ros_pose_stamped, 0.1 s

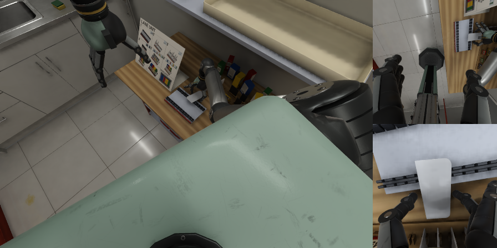R 551 -384 28, -5 25 -97, 99 15 -1, 72, tips 0 -46 145, 23 102 130, 0 44 147, -23 102 129. L 484 -39 503, 0 0 -100, 0 -100 0, 126, tips 0 76 145, 23 -74 147, 0 -74 147, -23 -74 147. Base. Head -31 66. Camera 107 -33 820, 35 -21 -91, -52 -86 0
right_pose: {position: {x: 0.5505, y: -0.3840, z: 0.0283}, orientation: {x: -0.646, y: -0.753, z: -0.078, w: 0.102}}
right_gripper: {position: 0.0724}
right_thumb: {thumb_x: 0.0000, thumb_y: -0.0458, thumb_z: 0.1450}
right_index: {index_x: 0.0230, index_y: 0.1016, index_z: 0.1302}
right_middle: {middle_x: 0.0000, middle_y: 0.0443, middle_z: 0.1465}
right_ring: {ring_x: -0.0230, ring_y: 0.1025, ring_z: 0.1290}
left_pose: {position: {x: 0.4844, y: -0.0393, z: 0.5029}, orientation: {x: -1.000, y: 0.000, z: 0.001, w: 0.001}}
left_gripper: {position: 0.1261}
left_thumb: {thumb_x: 0.0000, thumb_y: 0.0757, thumb_z: 0.1449}
left_index: {index_x: 0.0230, index_y: -0.0740, index_z: 0.1466}
left_middle: {middle_x: 0.0000, middle_y: -0.0740, middle_z: 0.1466}
left_ring: {ring_x: -0.0230, ring_y: -0.0740, ring_z: 0.1466}
base: {forward: 0.0000, left: 0.0000, turn_left: 0.000}
head: {pan: -0.543, tilt: 1.151}

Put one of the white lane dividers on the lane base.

right_pose: {position: {x: 0.5505, y: -0.3831, z: 0.0277}, orientation: {x: -0.646, y: -0.753, z: -0.078, w: 0.102}}
right_gripper: {position: 0.0674}
right_thumb: {thumb_x: 0.0000, thumb_y: -0.0423, thumb_z: 0.1450}
right_index: {index_x: 0.0230, index_y: 0.1031, index_z: 0.1292}
right_middle: {middle_x: 0.0000, middle_y: 0.0408, middle_z: 0.1465}
right_ring: {ring_x: -0.0230, ring_y: 0.1028, ring_z: 0.1287}
left_pose: {position: {x: 0.4845, y: -0.0394, z: 0.5029}, orientation: {x: -1.000, y: 0.000, z: 0.001, w: 0.001}}
base: {forward: 0.0001, left: 0.0002, turn_left: 0.000}
